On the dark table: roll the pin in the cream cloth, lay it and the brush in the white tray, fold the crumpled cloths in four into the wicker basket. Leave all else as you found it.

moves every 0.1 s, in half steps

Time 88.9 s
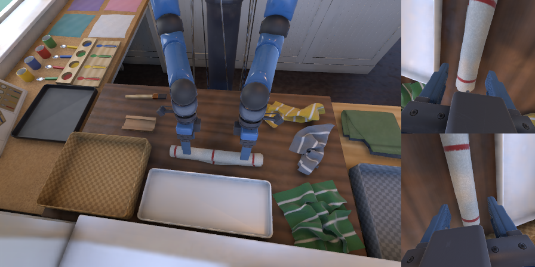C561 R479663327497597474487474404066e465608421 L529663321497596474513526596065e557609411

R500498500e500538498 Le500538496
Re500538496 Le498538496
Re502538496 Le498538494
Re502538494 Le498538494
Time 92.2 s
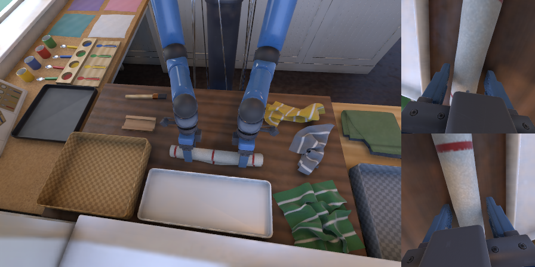C561 R479676325497597474486474404061e466634417 L528676318497597474513526596061e556635408

R500498500502498500483 L500498498500500500483
R500498500
hold
hold
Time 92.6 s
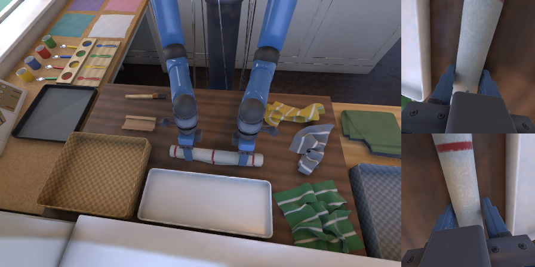C561 R479676325497597475487475404044e466634417 L528676318497597474513526596044e556635407

R500500500500500500486 L500498500500500500490
L500498500500500500490
L500500502500500500490
hold
hold
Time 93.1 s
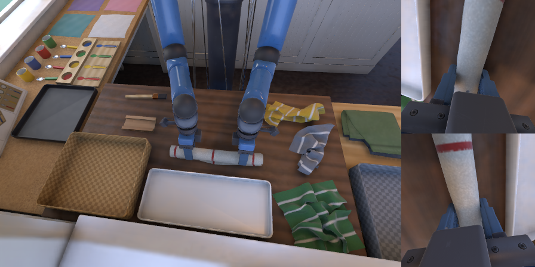C561 R479676325497597475487475404040e466634417 L528676318497597474513526596040e556635407

L500500500
hold
hold
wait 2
R500488502 L500490500
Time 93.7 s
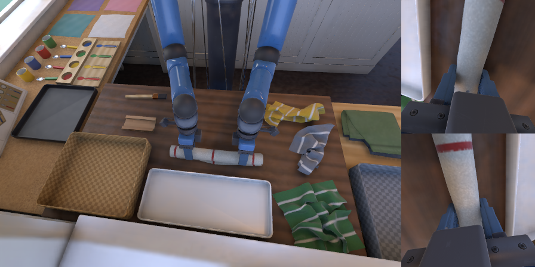C561 R479676325497597475487475404040e466634417 L528676318497597474513526596040e556635407

R500476502 L500476502
R500462500498500500500 L500462502
R500450498 L500452500
R497450488 L499452488
